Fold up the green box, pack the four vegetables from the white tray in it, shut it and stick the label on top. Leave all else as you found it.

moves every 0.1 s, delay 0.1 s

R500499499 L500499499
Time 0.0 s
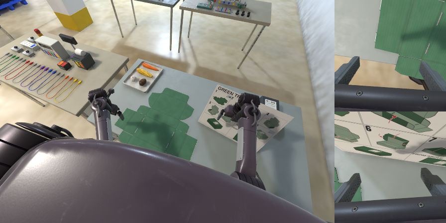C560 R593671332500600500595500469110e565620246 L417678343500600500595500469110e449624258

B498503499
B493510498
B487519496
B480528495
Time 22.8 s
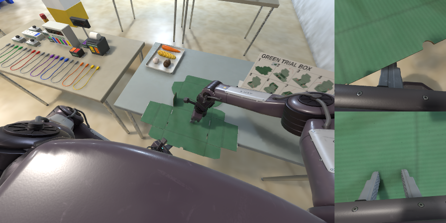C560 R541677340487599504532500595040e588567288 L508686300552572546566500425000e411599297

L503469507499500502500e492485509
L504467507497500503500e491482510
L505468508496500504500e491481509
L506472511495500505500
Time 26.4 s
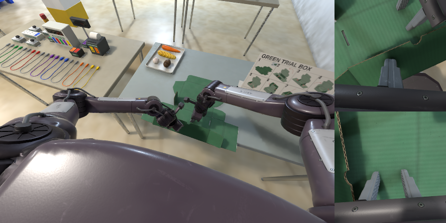C560 R541677341487599505532499595039e588567288 L518670329533590529566500425000e419592310

hold
hold
hold
hold
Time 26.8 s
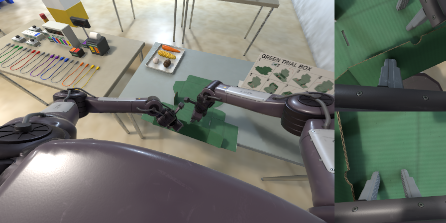C560 R541677341487599505532499595039e588567288 L518670329533590529566500425000e419592310

hold
hold
hold
hold
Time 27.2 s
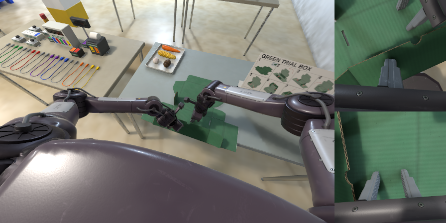C560 R541677341487599505532499595039e588567288 L518670329533590529566500425000e419592310

hold
hold
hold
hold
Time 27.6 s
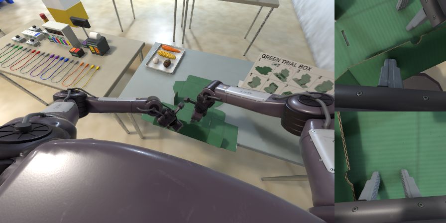C560 R541677341487599505532499595039e588567288 L518670329533590529566500425000e419592310

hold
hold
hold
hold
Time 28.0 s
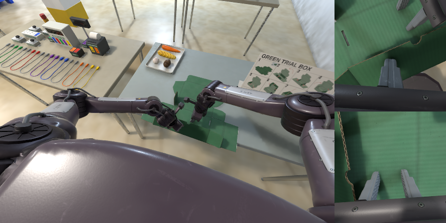C560 R541677341487599505532499595039e588567288 L518670329533590529566500425000e419592310

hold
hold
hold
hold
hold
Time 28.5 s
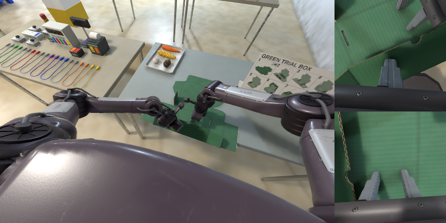C560 R541677341487599505532499595039e588567288 L518670329533590529566500425000e419592310

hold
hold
L502504502
L502503502
L501500499
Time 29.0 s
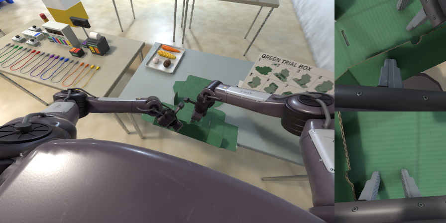C560 R541677341487599505532499595039e588567288 L518670329533590529566500425000e419592310

L497492491501500498500
L492484482503500496500
L484483470504500495500
L475488463504501495500
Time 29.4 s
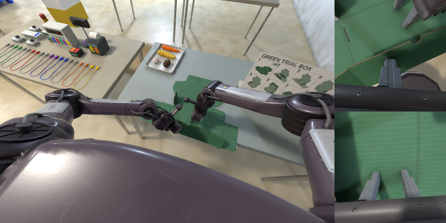C560 R541677340486599505532500595039e588567287 L516666325535588531566500425000e414590308

L465500467502503499500e464479484
L459513476499507504500e471478487
L456525488494512511500e483482494
L455530496490516517500e497489503
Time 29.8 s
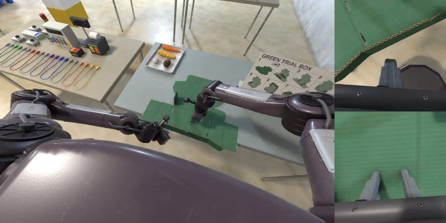C560 R541677340487599505532500595039e589567287 L499667311537588529560501420000e400582301

L464524501491513516500
L476515501493509512500
L488507500
L497502500499501502500
